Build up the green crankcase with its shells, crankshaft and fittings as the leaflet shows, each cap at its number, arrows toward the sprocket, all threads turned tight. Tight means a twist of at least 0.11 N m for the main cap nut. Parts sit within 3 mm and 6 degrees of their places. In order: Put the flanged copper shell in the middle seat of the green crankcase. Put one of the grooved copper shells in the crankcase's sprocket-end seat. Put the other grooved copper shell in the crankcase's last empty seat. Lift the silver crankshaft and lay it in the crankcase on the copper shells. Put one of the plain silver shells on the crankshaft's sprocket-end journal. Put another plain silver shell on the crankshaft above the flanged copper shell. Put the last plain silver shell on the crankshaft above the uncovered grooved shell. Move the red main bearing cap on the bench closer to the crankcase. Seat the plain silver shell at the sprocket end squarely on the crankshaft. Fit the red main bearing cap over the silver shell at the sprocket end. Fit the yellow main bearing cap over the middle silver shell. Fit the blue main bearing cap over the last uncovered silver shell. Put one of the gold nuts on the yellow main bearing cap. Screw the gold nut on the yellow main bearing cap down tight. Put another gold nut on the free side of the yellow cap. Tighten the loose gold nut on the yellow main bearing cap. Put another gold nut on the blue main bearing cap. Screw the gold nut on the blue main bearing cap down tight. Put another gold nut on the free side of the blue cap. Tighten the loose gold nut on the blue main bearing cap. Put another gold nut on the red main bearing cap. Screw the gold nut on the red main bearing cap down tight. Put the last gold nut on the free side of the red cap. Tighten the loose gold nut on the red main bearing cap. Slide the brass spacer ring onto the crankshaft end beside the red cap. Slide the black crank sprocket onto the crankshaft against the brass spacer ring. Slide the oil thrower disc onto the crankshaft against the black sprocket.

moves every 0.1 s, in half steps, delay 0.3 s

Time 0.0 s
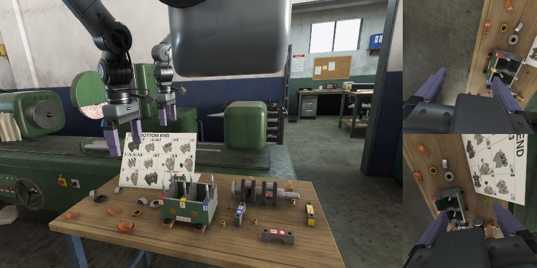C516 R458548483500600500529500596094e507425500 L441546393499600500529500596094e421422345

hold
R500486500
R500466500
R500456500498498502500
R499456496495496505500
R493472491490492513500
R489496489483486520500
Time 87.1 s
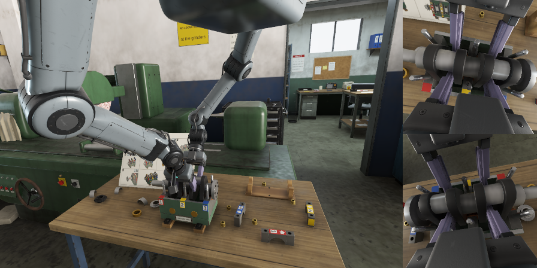C516 R480606444481573434404500529062e536492479 L477604434514586549596501471062e435506341

R504492499 L484494514e505506509
R504490497 L484494512e503506506
R503490496 L484494512e503506506
R503492496 L487496510e503508506
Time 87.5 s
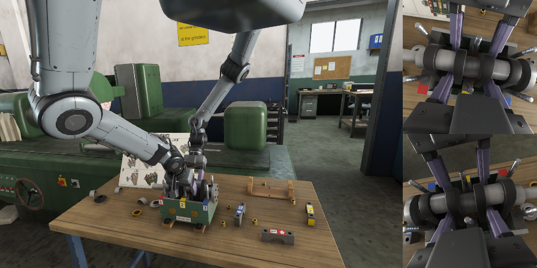C516 R480609444480573434404500529062e533493476 L477607435514586549596501471062e437506343

R503496496 L487500510e505510507
Le509508507
R503496496
hold
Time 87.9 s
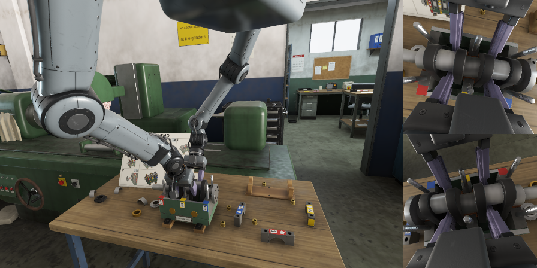C516 R480609444480572434404500529062e532494476 L477608435514586549596501471062e437506343

hold
R501504496496496497518 L491514511506494503518
R501502496 L495512509
L495510507
hold
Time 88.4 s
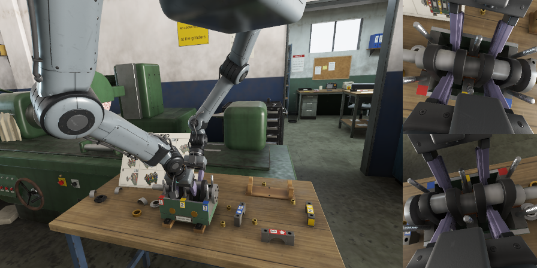C516 R480609444480572433404500529062e532494476 L477608435514586549596501471062e437507343

hold
R498494502 L502496500
R504482517 L498482486
R507470527 L493470475
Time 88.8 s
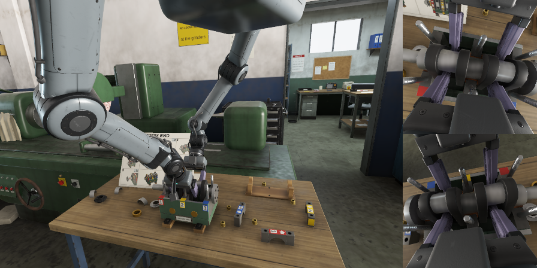C516 R480610444481571433404501528080e531495475 L476609436513585551596502473080e438507343

R506460535 L488468468500500502500e458490466
R504456533502504500500 L487468464500502502500
R490440531510516503500 L474468450497506504500
R478424531516528504500 L460468434497510506500
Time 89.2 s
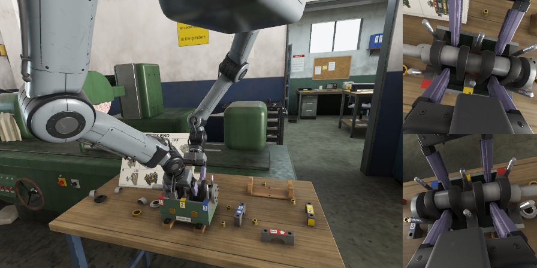C516 R481604449482571432404502527080e534491479 L475604431511585551596503474080e432506337

R468414532517536506500e594444536 L449470425497512508500
R462408529517540508500 L444472420495514509500e439460440
R462408527517542510500 L444472418495516509500e443454440
R465412524515542512500 L442472418495516509500e450452437
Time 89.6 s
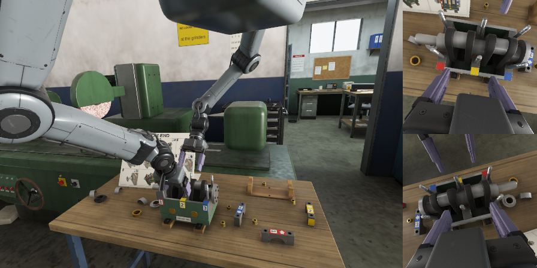C516 R478591455471577442409497541080e546484486 L468598420511586549595506468080e424503329

R463412521512540516500 L442474416495516509500e456452436
R463412523510540517500 L442474418495516507500e460450434
R463412523507540521500 L442474420495514507500e466448435
R463412521507540523500 L442472418495516509500e472446436
